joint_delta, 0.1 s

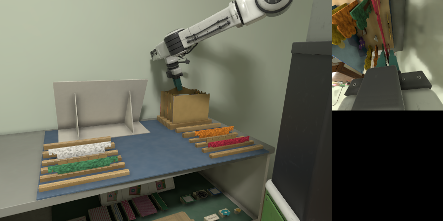R joints -67 65 81 55 -84 -78 -101, 854 278 196, 15 -29 -95, 89 45 1, 12. Torso joints 592. Base. Camera -505 316 427, 96 2 -26, 3 -100 3

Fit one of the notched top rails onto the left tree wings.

R497507496511498490491500
